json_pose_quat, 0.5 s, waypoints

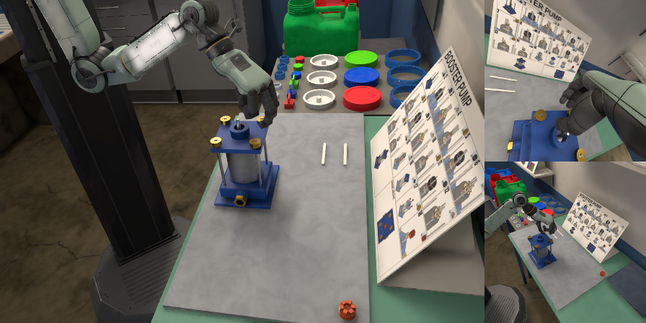R 447 321 1036, 0 0 -100, 96 29 0, 34, tips 19 29 149, 31 82 150, 8 83 149, -13 49 80. Base. Camera 1186 -53 1548, -73 31 -61, 48 87 -13
{"arm": {"position": [0.447, 0.321, 1.036], "rotation": [0.000, 0.595, 0.803, -0.003], "gripper": 0.034, "thumb": [0.019, 0.029, 0.149], "index": [0.031, 0.082, 0.150], "middle": [0.008, 0.083, 0.149], "ring": [-0.013, 0.049, 0.080]}, "base": [0.000, 0.000, 0.000]}

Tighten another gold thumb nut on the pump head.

{"arm": {"position": [0.432, 0.334, 1.036], "rotation": [-0.002, 0.349, 0.937, -0.001], "thumb": [0.019, 0.030, 0.149], "middle": [0.008, 0.083, 0.150], "ring": [-0.013, 0.048, 0.079]}}
